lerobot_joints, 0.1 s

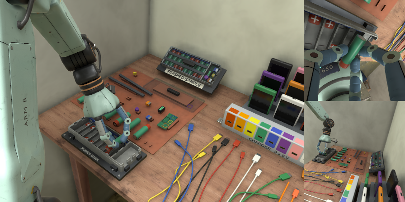R joints 11 9 123 -25 57 143, 273 -153 58, -34 -33 -88, -65 -60 47, 18, tips 0 -20 147, 13 9 146, -13 9 146. Torso joints 150. Camera -254 -161 608, 78 -12 -62, -13 -99 4
{"j1.pos": 10.9, "j2.pos": 8.8, "j3.pos": 122.8, "j4.pos": -24.7, "j5.pos": 57.0, "j6.pos": 143.3, "grip.pos": 13, "thumb_x.pos": 0.0, "thumb_y.pos": -20.0, "thumb_z.pos": 146.9, "index_x.pos": 13.2, "index_y.pos": 9.1, "index_z.pos": 146.0, "middle_x.pos": -12.6, "middle_y.pos": 9.1, "middle_z.pos": 145.8, "t1.pos": 150.0}

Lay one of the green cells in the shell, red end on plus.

{"j1.pos": 11.0, "j2.pos": 9.7, "j3.pos": 123.1, "j4.pos": -24.6, "j5.pos": 56.0, "j6.pos": 143.3, "grip.pos": 3, "thumb_x.pos": 0.0, "thumb_y.pos": -10.9, "thumb_z.pos": 143.3, "index_x.pos": 5.8, "index_y.pos": 3.0, "index_z.pos": 141.8, "middle_x.pos": -5.9, "middle_y.pos": 3.6, "middle_z.pos": 142.1, "t1.pos": 150.0}
